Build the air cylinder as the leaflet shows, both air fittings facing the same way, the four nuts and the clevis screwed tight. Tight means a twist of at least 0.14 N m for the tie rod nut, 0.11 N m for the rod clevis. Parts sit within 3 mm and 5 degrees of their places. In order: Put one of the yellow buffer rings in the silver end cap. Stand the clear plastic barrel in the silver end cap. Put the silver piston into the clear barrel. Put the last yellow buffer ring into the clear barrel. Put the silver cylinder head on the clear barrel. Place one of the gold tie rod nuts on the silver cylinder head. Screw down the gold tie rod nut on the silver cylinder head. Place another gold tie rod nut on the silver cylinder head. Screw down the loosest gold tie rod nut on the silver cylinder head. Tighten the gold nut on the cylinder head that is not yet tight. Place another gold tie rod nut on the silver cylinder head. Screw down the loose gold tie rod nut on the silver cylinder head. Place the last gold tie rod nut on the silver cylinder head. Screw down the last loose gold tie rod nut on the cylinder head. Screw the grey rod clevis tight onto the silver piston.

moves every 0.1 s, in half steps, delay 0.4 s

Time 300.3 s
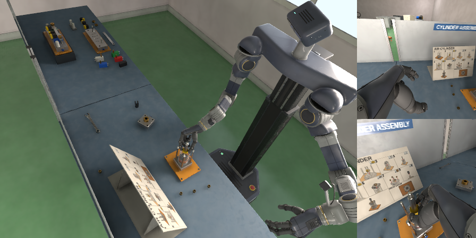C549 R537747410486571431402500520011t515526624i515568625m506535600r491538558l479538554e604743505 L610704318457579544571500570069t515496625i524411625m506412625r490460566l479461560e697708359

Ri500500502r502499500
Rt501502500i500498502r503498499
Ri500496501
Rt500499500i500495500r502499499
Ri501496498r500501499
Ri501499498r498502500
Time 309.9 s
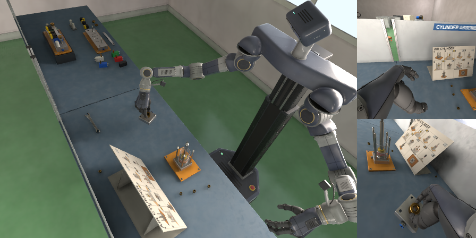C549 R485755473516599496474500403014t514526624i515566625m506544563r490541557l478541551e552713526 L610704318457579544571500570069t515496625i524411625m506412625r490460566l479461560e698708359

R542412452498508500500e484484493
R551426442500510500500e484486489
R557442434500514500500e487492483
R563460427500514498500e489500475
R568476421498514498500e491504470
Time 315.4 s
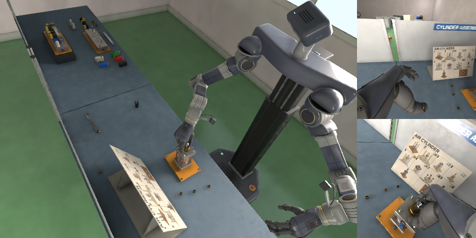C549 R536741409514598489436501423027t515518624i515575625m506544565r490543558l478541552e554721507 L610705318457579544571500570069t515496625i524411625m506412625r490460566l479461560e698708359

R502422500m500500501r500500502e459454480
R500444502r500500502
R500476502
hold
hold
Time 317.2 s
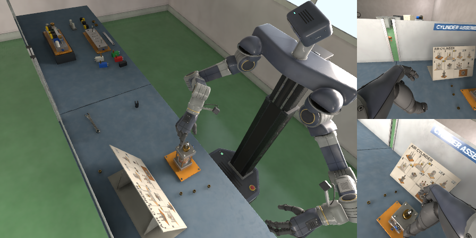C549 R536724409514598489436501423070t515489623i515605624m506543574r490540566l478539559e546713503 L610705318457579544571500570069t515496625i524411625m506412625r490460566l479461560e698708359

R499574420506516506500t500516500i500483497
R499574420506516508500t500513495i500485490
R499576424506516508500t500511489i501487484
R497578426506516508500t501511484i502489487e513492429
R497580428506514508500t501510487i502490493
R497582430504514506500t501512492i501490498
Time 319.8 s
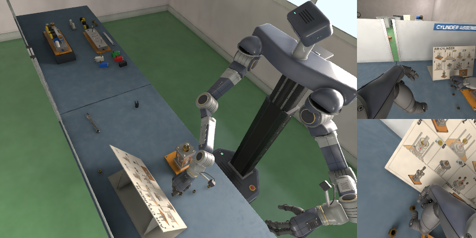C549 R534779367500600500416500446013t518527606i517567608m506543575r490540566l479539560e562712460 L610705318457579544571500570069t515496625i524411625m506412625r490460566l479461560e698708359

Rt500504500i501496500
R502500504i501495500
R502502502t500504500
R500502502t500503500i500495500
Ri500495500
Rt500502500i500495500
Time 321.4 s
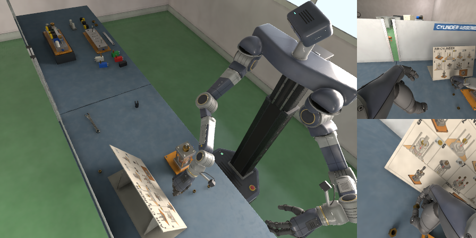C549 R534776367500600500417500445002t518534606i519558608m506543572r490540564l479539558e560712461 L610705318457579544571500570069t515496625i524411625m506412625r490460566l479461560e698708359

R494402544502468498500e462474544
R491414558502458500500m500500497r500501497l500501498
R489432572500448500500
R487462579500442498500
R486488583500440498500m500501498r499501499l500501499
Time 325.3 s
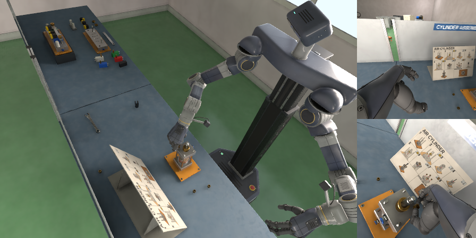C549 R526745411500600501447500415003t518533606i518558608m507545562r490543556l478542551e552719507 L610704318457579544571500570069t515496625i524411625m506412625r490460566l479461560e698708359

Rm500498507r500499503l501498505
R500498502498490500500m500499508r500498507l500499504
R500498502498472500500m500499507r500500504l500499503
R500500502500458500500m500500505r500500504l500500502
R500500502500454500500r500500502
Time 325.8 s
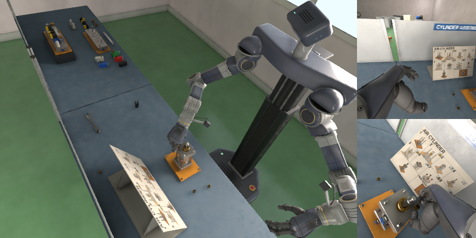C549 R526746411500600501447501415010t518528606i518563608m507545563r490543556l478541551e552719507 L610705318457579544571500570069t515496625i524411625m506412625r490460566l479461560e698708359

R506498500500464500500r500500502l501500502
R520498499e494492502
R524498503r500500502l500500502
R515498515m500500501r500499501
R495500522r500499501
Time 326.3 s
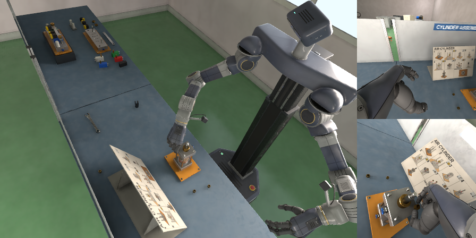C549 R526746411500600501472501404009t518529606i518564608m507543573r490541563l478540557e550716509 L610704318457579544571500570069t515496625i524411625m506412625r490460566l479461560e698708359

R465500520r500499501
R456500502l501499501
R465500480500500500500i500498499
R499498468
R535498476
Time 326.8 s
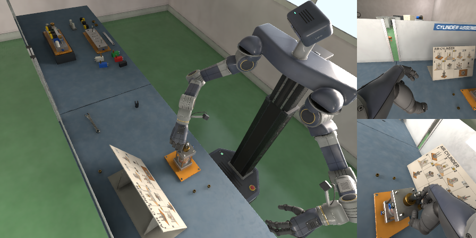C549 R529746413500600501479501402009t518529606i518564608m507543574r490541565l478540559e550716511 L610705318457579544571500570069t515496625i524411625m506412625r490460566l479461560e698708359

R546498500
R541498524
R511498532t504503499e507506528
R469498527
R456500504
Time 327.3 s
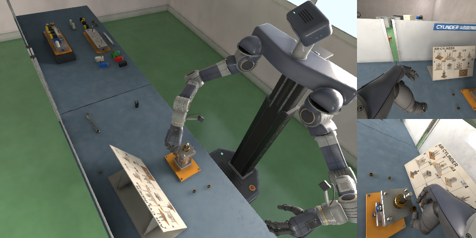C549 R524746409500600501479501402011t514528607i518564608m507543574r490540566l479539560e548714507 L610705318457579544571500570069t515496625i524411625m506412625r490460566l479461560e697708359

R461502480t499500500
R499500468
R535498478
R548496500t501500500 L506498502500500500500
R541498526
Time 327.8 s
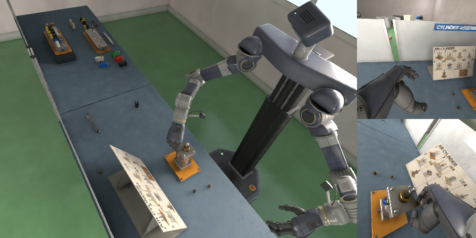C549 R524745413500600501480500402009t518530606i518565608m507543574r490540566l479539560e549715511 L611705318456579544571500571069t515496625i524411625m506412625r490460566l479461560e698708359

R511498532t506502499 L504498502
R469500527t502501499
R456500504t500501500e484482495
R461502480t499500500e479476477
R499500468
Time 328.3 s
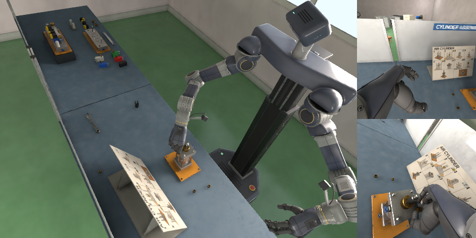C549 R529746411500600500480500402010t517529607i518564608m507543574r490540566l479539560e549716509 L610704318457579544571500570069t515496625i524411625m506412625r490460566l479461560e698708359

R537498478
R548496500
R543498524
R513498533t507502499
R469500529t502501500
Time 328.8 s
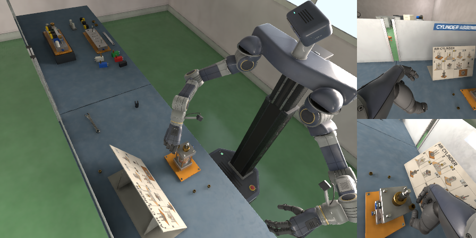C549 R523746409500600501480501402009t517529607i518565608m507543574r490540566l479539560e547713507 L610704318457579544571500570069t515496625i524411625m506412625r490460566l479461560e698708359

R456500504
R461502480t499500500
R499500468
R537498478e497498486
R548496500
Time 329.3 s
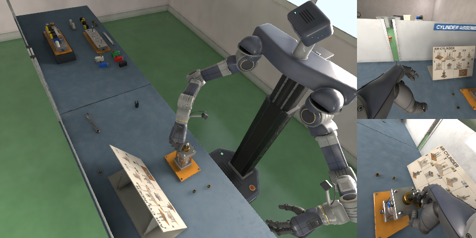C549 R528745413500600500481500402010t518530606i518566608m507543574r490540566l479539560e550716511 L611704318457579544571500571069t515496625i524411625m506412625r490460566l479461560e698708359

R543498524
R511496532t506502499
R469498527
R456500504t500501500
R461502480t499500500
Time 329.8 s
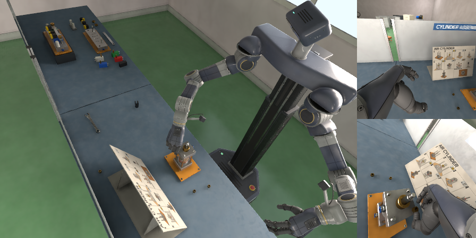C549 R527746410500600501480501402011t513528607i518564608m507543574r490540566l479539560e548714508 L609704318457579544571500570069t515496625i524411625m506412625r490460566l479461560e697708359

R497500468
R537498478
R548496502e506508506
R543498526
R513498533t507502499
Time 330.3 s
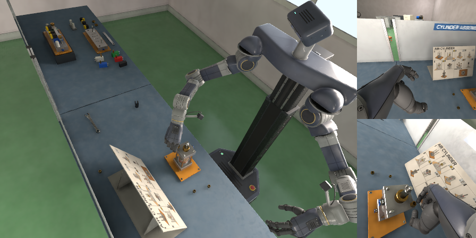C549 R523746411500600501480501402009t518530606i518565608m507543574r490540566l479539560e548714509 L610705318457579544571500570069t515496625i524411625m506412625r490460566l479461560e698708359

R471500527
R456500504t501500500
R459502480t499500500i499497499
R497500468
R535498478
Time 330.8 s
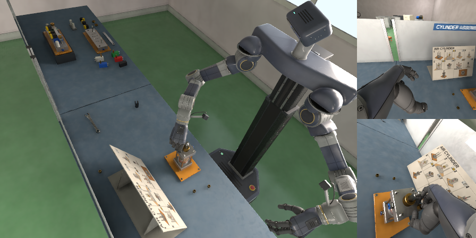C549 R529746413500600500480500402010t517529607i518565608m507543574r490540566l479539560e550716511 L610704318457579544571500570069t515496625i524411625m506412625r490460566l479461560e698708359

R548496500
R545498524t505501500e513512525
R515498533t507502499
R469498529t502501499
R456500504
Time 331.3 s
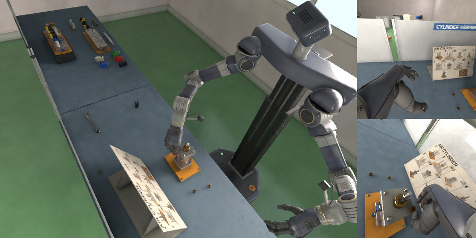C549 R524746409500600501479501402010t513529607i518564608m507543574r490540566l479539560e547714507 L609705318457579544571500570069t515496625i524411625m506412625r490460566l479461560e697708359

R457502482t499500500
R497500470i500499500
R535498478
R548498500
R543498524t505501500
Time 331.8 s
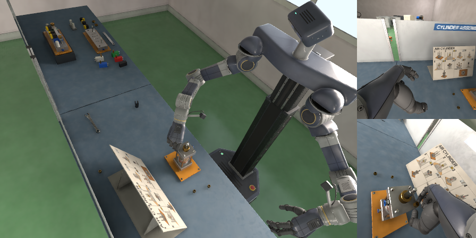C549 R525745413500600501480500402009t518530606i517565608m507543574r490540566l479539560e549715511 L611705318457579544571500571069t515496625i524411625m506412625r490460566l479461560e698708359

R513498531t507502499e509506528
R469500527t502501500
R456500504
R461500482t499500500i500498499
R499500470
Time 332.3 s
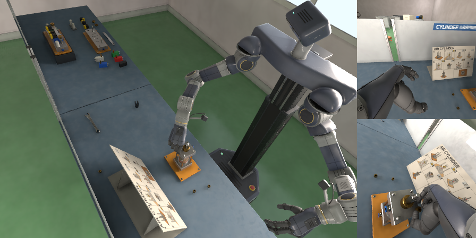C549 R529746411500600500480500402010t516529607i518564608m507543574r490540566l479539560e549716509 L610704318457579544571500570069t515496625i524411625m506412625r490460566l479461560e698708359

R535498478
R547498488
hold
Rt508503498
Rt505504497
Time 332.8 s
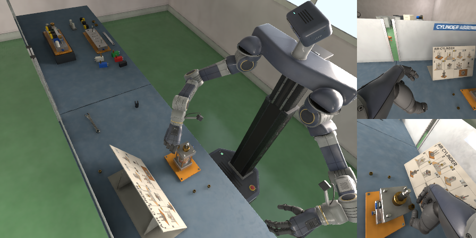C549 R523746410500600501480501402009t518530607i518564608m507543574r490540566l479539560e547713508 L610705318457579544571500570069t515496625i524411625m506412625r490460566l479461560e698708359

R502500498
R501500514t500501500
R506498536t498499501
R494498542
R469498531e495490518
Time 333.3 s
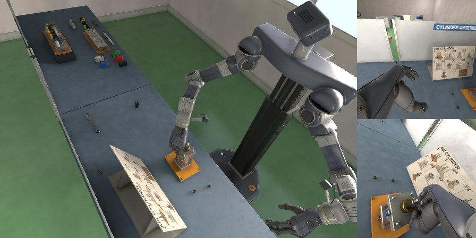C549 R529746407500600500480500402009t519530606i518564608m507543574r490540566l479539560e548715507 L611704318457579544571500571069t515496625i524411625m506412625r490460566l479461560e698708359

R458500504
R465502478
R500500466
R535498478
R548496500
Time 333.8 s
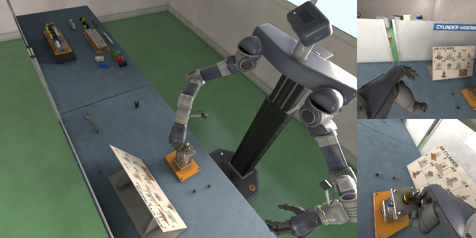C549 R527745413500600500480500402010t518530607i517567609m507543574r490540566l479539560e549715511 L610704318457579544571500570069t515496625i524411625m506412625r490460566l479461560e698708359

R543498524t505501499
R513498531t506502498
R469500527t502501499
R456500504t501500500
R459500482t499500500
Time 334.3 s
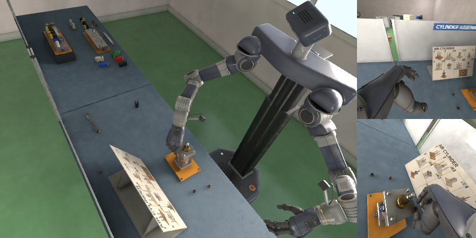C549 R527746410500600501479501402010t513528608i518564608m507543574r490540566l479539560e548714508 L609704318457579544571500570069t515496625i524411625m506412625r490460566l479461560e697708359

R499500468e485486473
R537498478t499500500
R548496500
R543498524t505501500
R515498531t508501499
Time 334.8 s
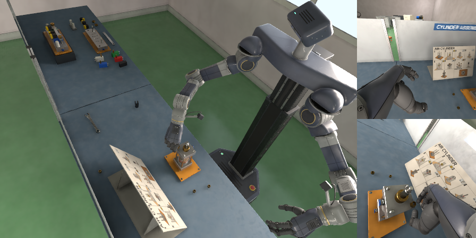C549 R523746411500600501480501402009t518530606i518564608m507543574r490540566l479539560e548714509 L610705318457579544571500570069t515496625i524411625m506412625r490460566l479461560e698708359

R471500527t502500500
R456500504
R459500482t499500500
R497500470
R535498478e497498484
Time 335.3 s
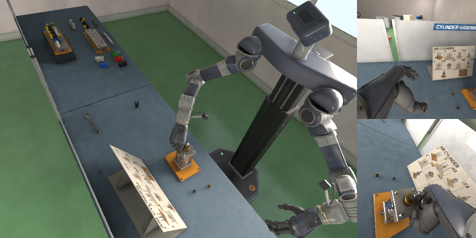C549 R529746413500600500480500402009t518530606i518564608m507543574r490540566l479539560e549716511 L610704318457579544571500570069t515496625i524411625m506412625r490460566l479461560e698708359

R546498494
R536498510
R515498513t508502499
R489498512t503502499
R486500505t500501500
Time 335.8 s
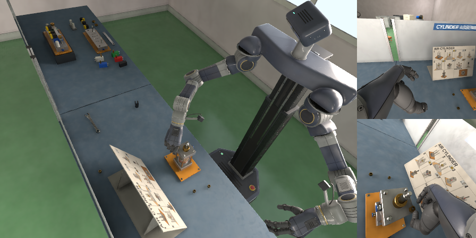C549 R524746409500600501479501402010t513529607i518564608m507543574r490540566l479539560e547713507 L609705318457579544571500570069t515496625i524411625m506412625r490460566l479461560e697708359

R490500506t499500500
R496500504
hold
hold
hold
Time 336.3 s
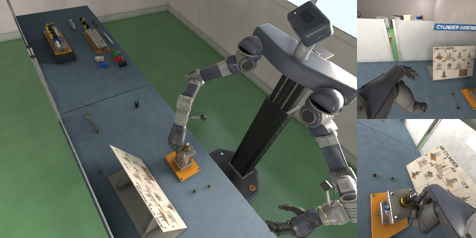C549 R527746411500600500480500402009t519530606i518564608m507543574r490540566l479539560e548714509 L610705318457579544571500571069t515496625i524411625m506412625r490460566l479461560e698708359

hold
hold
Li500499500
Lt500504500i498495500m499513496
Lt500510500i495489500m498535480
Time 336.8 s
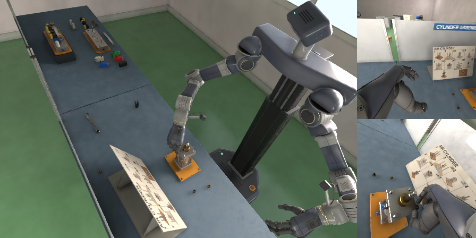C549 R526746411500600500480500402009t518530606i518564608m507543574r490540566l479539560e548714509 L610704318457579544571500570069t515496625i524411625m506412625r490460566l479461560e698708359

Lt500514499i493486499m499541462
Lt500513498i493489498m501530459
Li496494498
Lm501503488
Lm500501494
Lm500500495
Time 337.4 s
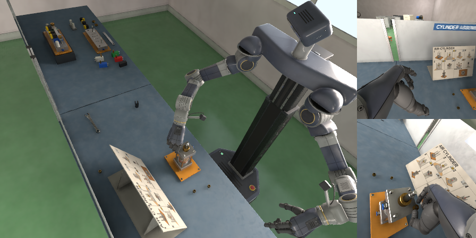C549 R526746411500600500480500402009t518530606i518564608m507543574r490540566l479539560e548714509 L610704318457579544571500570068t515507624i518398625m505450597r490460566l479461560e698708359

R500496504 L500502506t500492502i500508502
R500470506 L483526527496508496500t500484501i500517499
R495440514498504498500 L466554553492516492500t500484499i500517497
R482434541496516490500 L455568568488520491500t500488495i500514491
R469446575495528480500e502490546 L455570570488520491500t500490489i501513484e485532519
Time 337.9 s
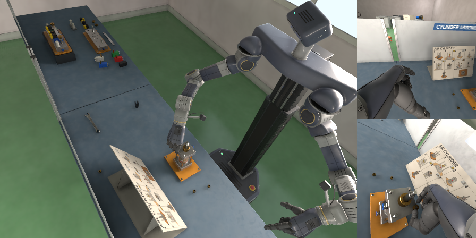C549 R526746411500600500480500402009t518530606i518564608m507543574r490540566l479539560e548714509 L610705318457579544571500570072t515512623i515394623m506457575r490460566l479461560e698708359

R460454592493532476500e511496559 L455568570488520491500t501489485i501511487e485528517
R460456598491534478500e520502557 L457568570488520491500t501489487i501510492e481528517
R460458596489534477500e524506553 L457570570488520493500t501488492i501509498e479528519
R460458594489534477500e524504549 L455570568486520493500t500490497i500505500
R462458594487534479500e524502545 L455570566486520493500t500495499i500505500
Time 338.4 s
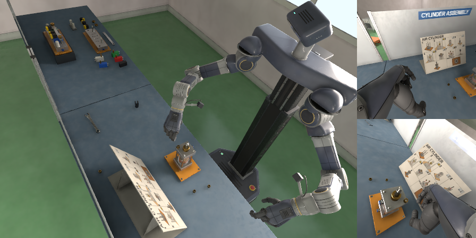C549 R521732422510599497465500406009t518530606i518564608m507543574r490540566l479539560e547711515 L600721333470585543581499559037t516490617i516421612m506457575r490460566l479461560e694715363

R462460596487534481500e526502543 L457570566486520493500t500499500i500503500
R462460598485534481500e526502539 L459570568486520495500
R462458596483534481500e524500537 L459570568486520495500t500498500
R464458597483534483500e523498533 L457570568486518495500t501496500
R464458597481534485500e523498531 L457570568486518497500t501495498i501506498m500500499r500500499l500500499
